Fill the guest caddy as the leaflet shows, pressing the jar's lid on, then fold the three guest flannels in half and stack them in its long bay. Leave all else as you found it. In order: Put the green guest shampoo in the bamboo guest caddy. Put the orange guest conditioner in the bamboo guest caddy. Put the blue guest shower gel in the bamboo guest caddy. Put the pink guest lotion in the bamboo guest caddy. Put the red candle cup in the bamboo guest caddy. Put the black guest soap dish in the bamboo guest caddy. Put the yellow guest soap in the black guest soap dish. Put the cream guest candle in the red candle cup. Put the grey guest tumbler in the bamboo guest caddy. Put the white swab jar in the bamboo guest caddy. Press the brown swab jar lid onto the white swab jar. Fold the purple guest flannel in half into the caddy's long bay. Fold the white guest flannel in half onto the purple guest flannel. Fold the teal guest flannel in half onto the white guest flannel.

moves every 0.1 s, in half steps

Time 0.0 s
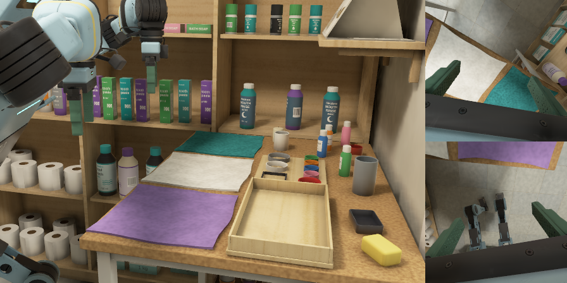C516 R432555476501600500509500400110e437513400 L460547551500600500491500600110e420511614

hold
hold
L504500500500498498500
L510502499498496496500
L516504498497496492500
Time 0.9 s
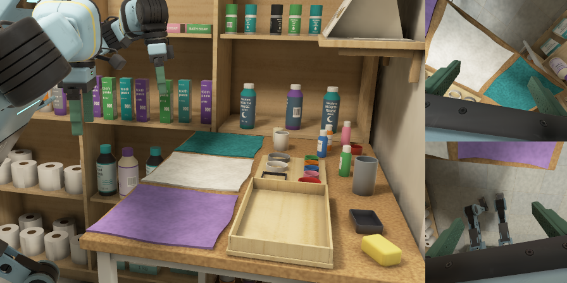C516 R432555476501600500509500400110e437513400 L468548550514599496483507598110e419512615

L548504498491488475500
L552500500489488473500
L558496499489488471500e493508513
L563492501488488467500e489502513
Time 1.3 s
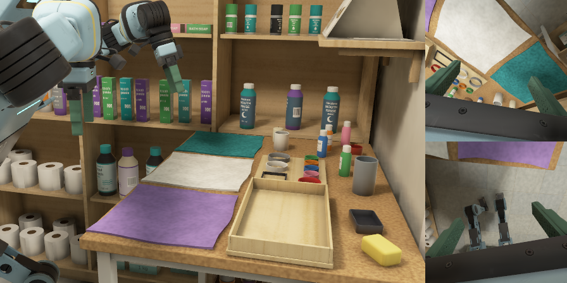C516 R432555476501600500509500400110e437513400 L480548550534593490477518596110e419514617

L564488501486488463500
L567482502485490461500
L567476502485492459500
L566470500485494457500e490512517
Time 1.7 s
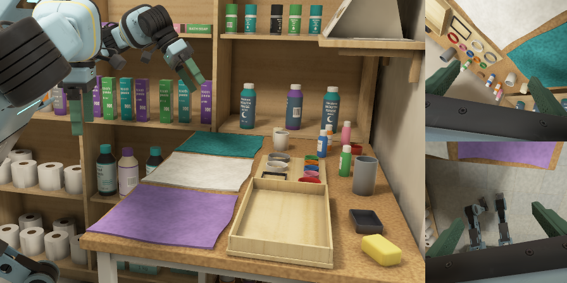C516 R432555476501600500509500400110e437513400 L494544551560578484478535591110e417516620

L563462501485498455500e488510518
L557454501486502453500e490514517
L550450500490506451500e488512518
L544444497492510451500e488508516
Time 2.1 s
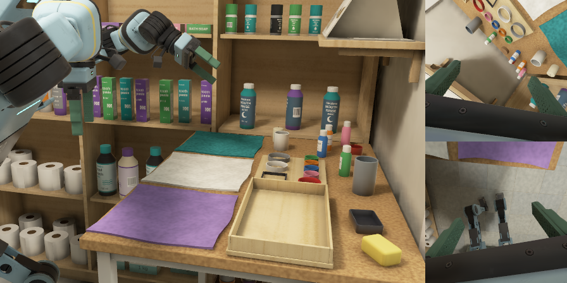C516 R432555476501600500509500400110e437513400 L506534551582552477495547588110e415519624

L535440492496514450500e489508513
L525438487502518449500e491512513
L514440484508520451500e491512513
L506440479514522450500e491506511
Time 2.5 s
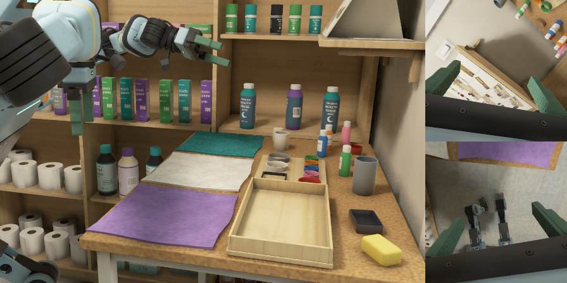C516 R432555476501600500509500400110e437513400 L511520548592521466524541588110e413521626

L495444474520524449500e491502509
L484448470526526449500e491504509
L476456465532528450500e491504509
L469466461536528449500e493502507
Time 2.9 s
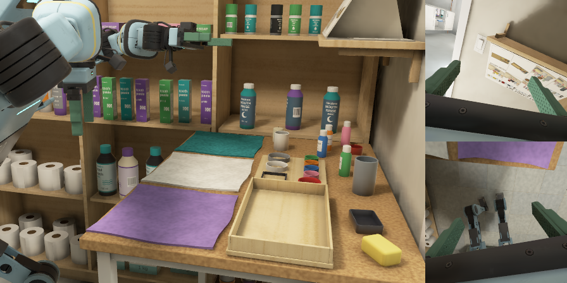C516 R432555476501600500509500400110e437513400 L507510541586496449551507586110e411521628

L463476460541526451500e493502507
L459490458545526452500e493502507
L455500459549528452500e493502507
L453516461549528454500e493502507
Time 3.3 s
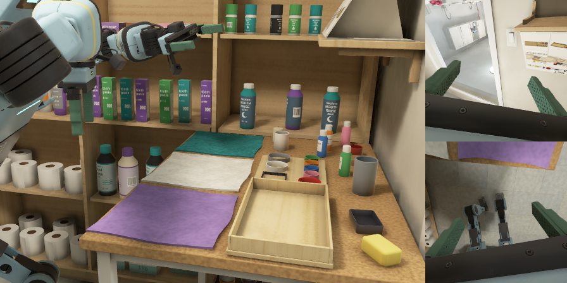C516 R432555476501600500509500400110e437513400 L498509532571489430561460568110e410521629

L454528465551526456500
L454540469553526458500
L457552475556524461500
L460562483556522463500e491494505
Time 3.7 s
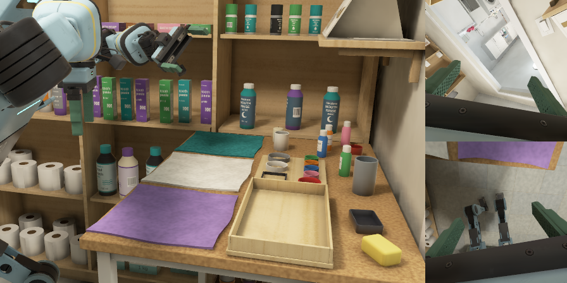C516 R432555476501600500509500400110e437513400 L488519526555502416552421532110e408521630

L465568492556522465500e495502505
L472576501559520467500e495502505
L479578511559518469500e494496503
L486580520559516471500e496500502
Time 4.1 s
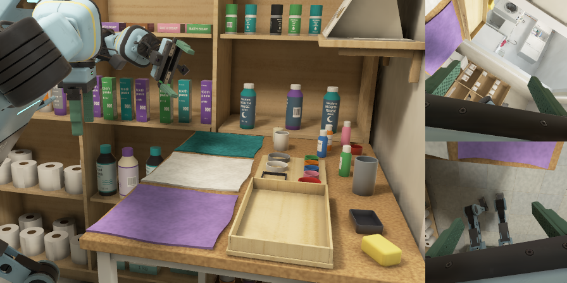C516 R432555476501600500509500400110e437513400 L482535527546527415533406488110e407520631

L491578529557514471500e495502505
L496578537557512473500e494498503
L501570544556510475500e494498503
L506566550556508477500e494496503
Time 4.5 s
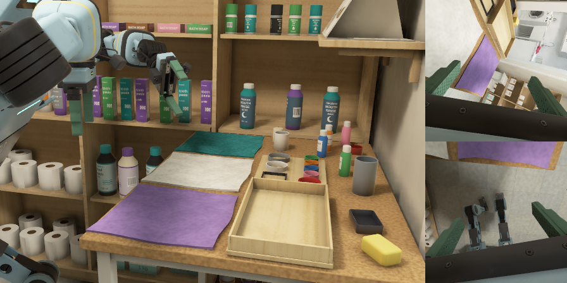C516 R432555476501600500509500400110e437513400 L482551535546552428512416447110e405521632

L512560555554506480500e494496503
L515550559550506480500e496496500
L517544560548504480500e496500502
L517536562546502483500e496500502
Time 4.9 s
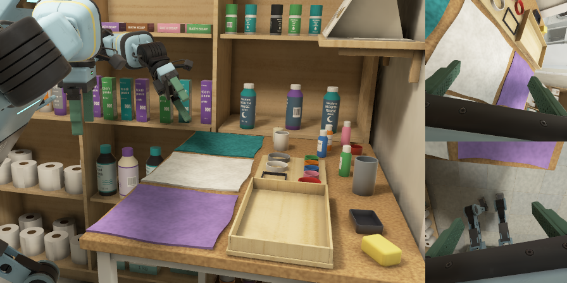C516 R432555476501600500509500400110e437513400 L485562548553568449499440420110e404520633

L517530562544500483500e496502502
L519522560540498483500
L519518556539498485500
L516512552535498488500
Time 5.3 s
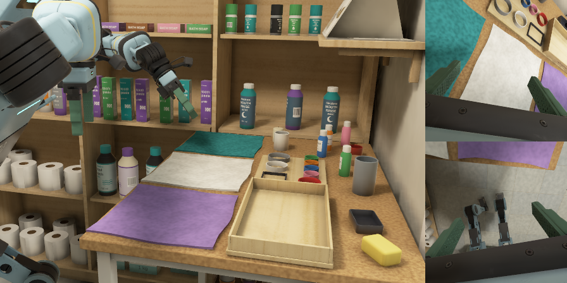C516 R432555476501600500509500400110e437513400 L489566561561574470494467406110e403520634

L516508549531498488500
L515504545529498489500
L513502541525498491500e498502502
L510498537523498491500e498508504
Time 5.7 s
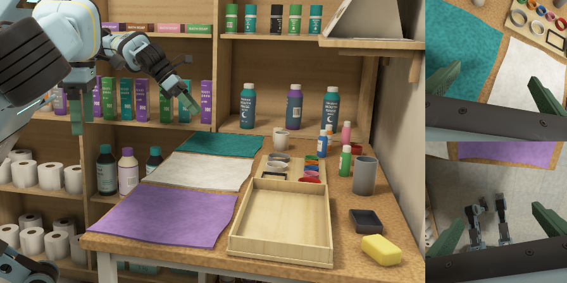C516 R432555476501600500509500400110e437513400 L492567570567573486493487401110e403520634

L510498531519496492500e498502502
L509498525515496492500
L506498519511498495500
L504498516510498497500
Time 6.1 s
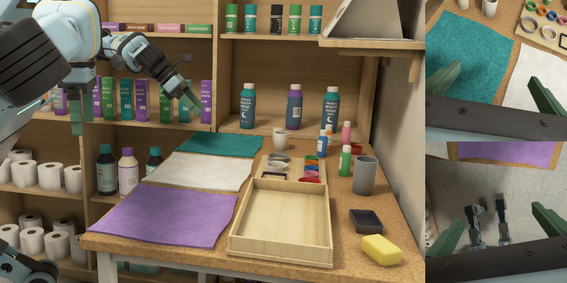C516 R432555476501600500509500400110e437513400 L493566576570571495495498400110e402520634

hold
L500500502502500500500
hold
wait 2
B504500497
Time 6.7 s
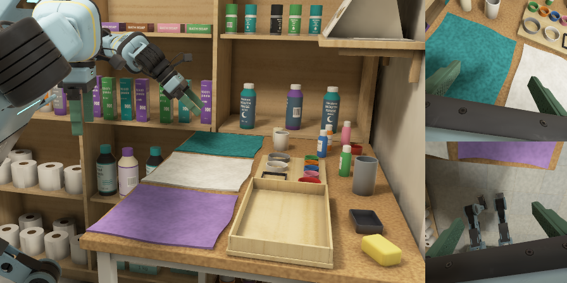C516 R432555476501600500509500400110e437513400 L493566576571571496495500400110e402520634

B514501488
B528503477
B542504466
B552504458
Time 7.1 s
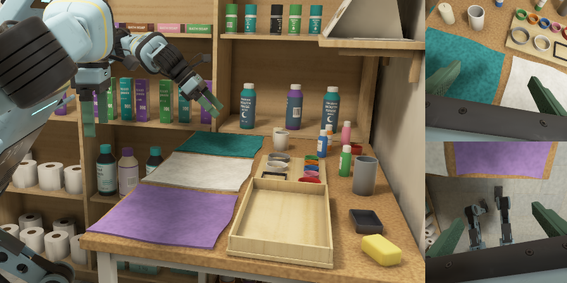C516 R443555472501600500502500400110e441513396 L512566567570571491487500401110e420520632

B559504452
B562504449
L502500500 B560504450
B556503454
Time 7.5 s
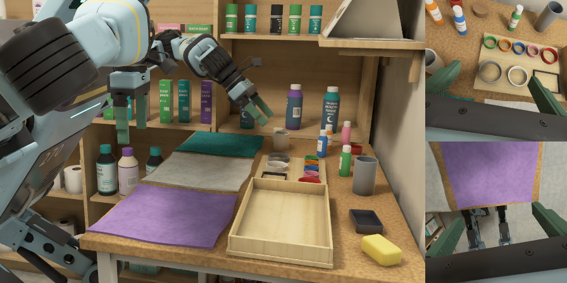C516 R464555461501600500487500401110e450513387 L546566544568571481473500404110e465520623

B547503461
B536503470
B523502480
B510501492
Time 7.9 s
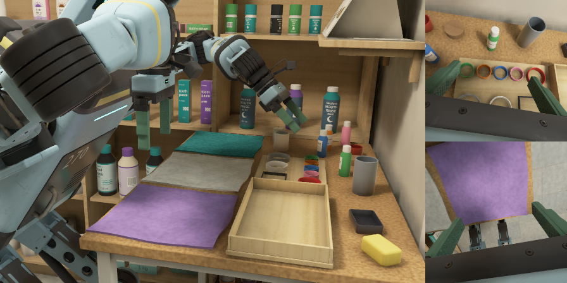C516 R474555453500600500479500402110e455513380 L563567530566571475465500406110e492520613

hold
hold
hold
hold
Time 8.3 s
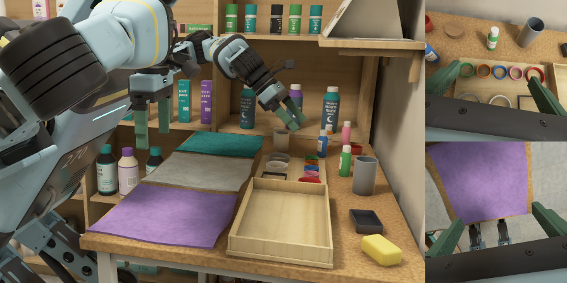C516 R473555454501600500479500402110e455513379 L562566531566571475465500406110e492520613

hold
hold
hold
L514506496500500500492e509512496
L530514493500500500473e517522490
